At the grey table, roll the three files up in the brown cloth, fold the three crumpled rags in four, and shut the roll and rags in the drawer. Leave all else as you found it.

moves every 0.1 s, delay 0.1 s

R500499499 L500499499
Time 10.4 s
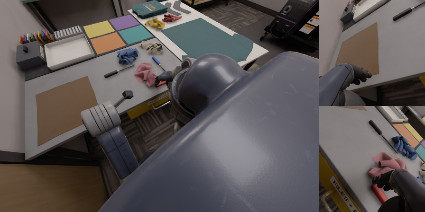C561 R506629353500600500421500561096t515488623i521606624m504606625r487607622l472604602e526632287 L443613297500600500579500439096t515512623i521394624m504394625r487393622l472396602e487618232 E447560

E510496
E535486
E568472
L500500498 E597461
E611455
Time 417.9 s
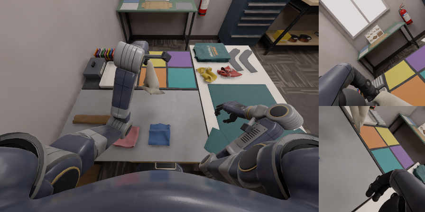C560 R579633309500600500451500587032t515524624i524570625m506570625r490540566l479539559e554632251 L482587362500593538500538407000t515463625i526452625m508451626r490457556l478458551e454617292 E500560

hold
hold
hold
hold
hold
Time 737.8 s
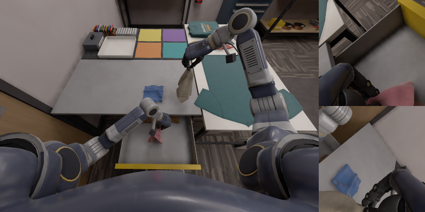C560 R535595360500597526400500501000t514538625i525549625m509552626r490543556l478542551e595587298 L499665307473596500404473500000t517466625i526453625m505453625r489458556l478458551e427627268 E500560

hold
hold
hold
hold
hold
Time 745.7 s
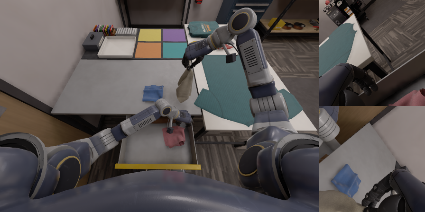C560 R535595360500597526400500501000t514538625i525549625m509552626r490543556l478542551e595587298 L534663311507600500400507500031t515477624i524430625m506430625r490459566l478460559e437625278 E500560

L481489530500500502500e493488520
L481490531
L481489531500500501500
L481489531500500501500
L481489531500500502500
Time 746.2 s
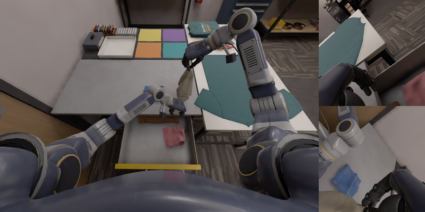C560 R535595360500597526400500501000t514538625i525549625m509552626r490543556l478542551e595587298 L524656328504600500400504500031t515477624i524430625m506430625r490459566l478460559e433620287 E500560

L480489531
L481489531500500501500
L481489531500500502500
L481489530
L483490527
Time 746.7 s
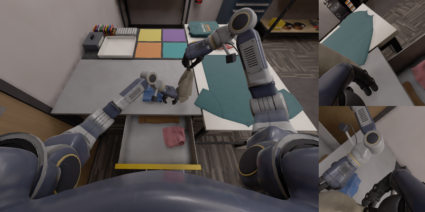C560 R535595360500597526400500501000t514538625i525549625m509552626r490543556l478542551e595587297 L513651346501600500400501501031t515477624i524430625m506430625r490459566l478460559e432612296 E500560

L487492520500500501500
L492495512
hold
L499499500
hold
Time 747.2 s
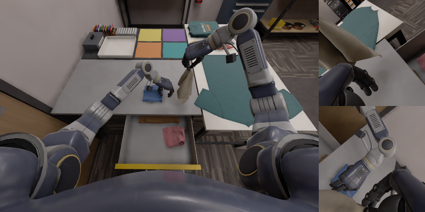C560 R535595360500597526400500501000t514538625i525549625m509552626r490543556l478542551e595587297 L508647356500600499400500501031t515477624i524430625m506430625r490459566l478460559e432607301 E500560

hold
hold
hold
hold
hold
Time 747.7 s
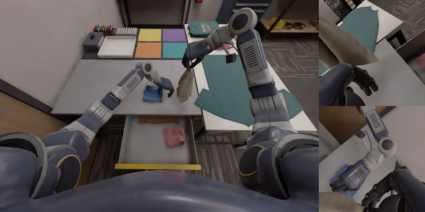C560 R535595360500597526400500501000t514538625i525549625m509552626r490543556l478542551e595587297 L508647356500600499400500501031t515477624i524430625m506430625r490459566l478460559e432607301 E500560

hold
hold
hold
hold
hold
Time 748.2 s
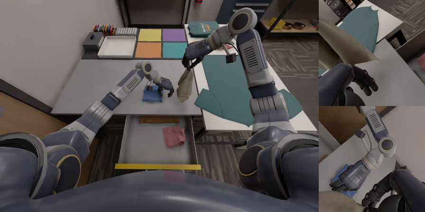C560 R535595360500597526400500501000t514538625i525549625m509552626r490543556l478542551e595587297 L508647356500600499400500501031t515477624i524430625m506430625r490459566l478460559e432607301 E500560

hold
hold
hold
hold
hold
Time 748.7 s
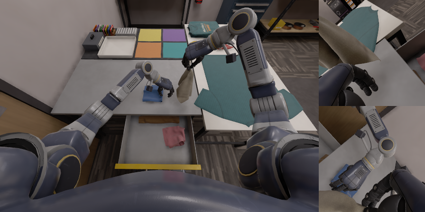C560 R535595360500597526400500501000t514538625i525549625m509552626r490543556l478542551e595587297 L508647356500600499400500501031t515477624i524430625m506430625r490459566l478460559e432607301 E500560

hold
hold
hold
L498501502t500504500i500496500m500496500
L496503506501501500500
